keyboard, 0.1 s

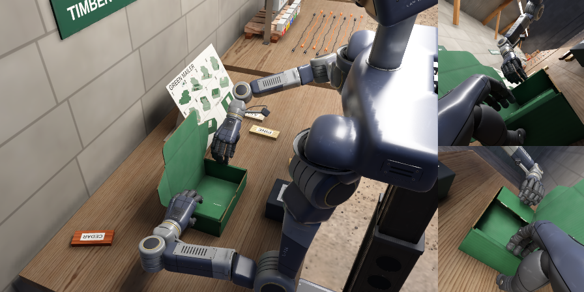R 26 833 962, -10 98 -19, -40 -21 -89, 41, tips 15 18 125, 21 75 125, 4 73 125, -12 77 121, -28 79 110. L -77 837 724, 23 74 64, -26 68 -69, 44, tips 15 -17 125, 21 -76 126, 4 -76 125, -12 -77 121, -27 -78 109. Base. Camera 1767, -1 63 78, 100 1 0

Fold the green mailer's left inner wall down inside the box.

R> x1 index 0 1 0 L> f2 w1 k4 j1 x2
